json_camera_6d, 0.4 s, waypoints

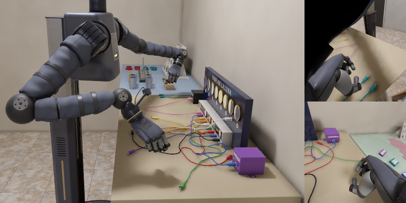R 22 168 1075, 22 83 51, 72 22 -66, 10, tips 17 29 107, 18 65 107, 7 43 74, -10 40 66, -21 39 59. L 90 -111 1943, -36 87 33, 18 -28 94, 10, tips 18 -29 106, 18 -65 108, 6 -44 74, -10 -41 66, -22 -39 59. Base. Camera 558, 2 -96 -30
{"right": {"position": [0.022, 0.168, 1.075], "rotation": [0.664, -0.510, 0.546, 0.715, 0.221, -0.663], "gripper": 0.010, "thumb": [0.017, 0.029, 0.107], "index": [0.018, 0.065, 0.107], "middle": [0.007, 0.043, 0.074], "ring": [-0.010, 0.040, 0.066], "little": [-0.021, 0.039, 0.059]}, "left": {"position": [0.090, -0.111, 1.943], "rotation": [-0.917, -0.395, 0.055, 0.180, -0.285, 0.942], "gripper": 0.010, "thumb": [0.018, -0.029, 0.106], "index": [0.018, -0.065, 0.108], "middle": [0.006, -0.044, 0.074], "ring": [-0.010, -0.041, 0.066], "little": [-0.022, -0.039, 0.059]}, "base": [0.000, 0.000, 0.000]}

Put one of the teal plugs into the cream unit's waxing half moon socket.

{"right": {"position": [0.021, 0.220, 1.091], "rotation": [0.664, -0.511, 0.546, 0.715, 0.222, -0.663], "gripper": 0.011, "thumb": [0.017, 0.029, 0.107], "index": [0.018, 0.065, 0.107], "middle": [0.007, 0.043, 0.073], "ring": [-0.010, 0.040, 0.066], "little": [-0.021, 0.039, 0.058]}, "left": {"position": [0.082, -0.052, 1.961], "rotation": [-0.914, -0.402, 0.059, 0.188, -0.289, 0.939], "gripper": 0.010, "thumb": [0.018, -0.028, 0.106], "index": [0.018, -0.066, 0.108], "middle": [0.006, -0.044, 0.074], "ring": [-0.010, -0.041, 0.066], "little": [-0.021, -0.039, 0.059]}, "base": [0.000, 0.000, 0.000]}
